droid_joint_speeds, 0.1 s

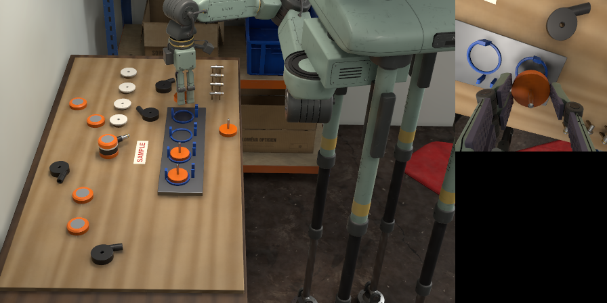R joints 102 101 -68 126 -68 101 -159, 510 -215 911, 0 0 -100, 12 -99 0, 48. Torso joints 574. Base. Camera 718 1360 1932, -17 -77 -61, -98 19 2

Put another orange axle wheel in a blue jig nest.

[0.02, -0.07, -0.09, 0.07, -0.11, -0.05, 0.00, 0.64, -0.001, 0.000, 0.000, 0.00]
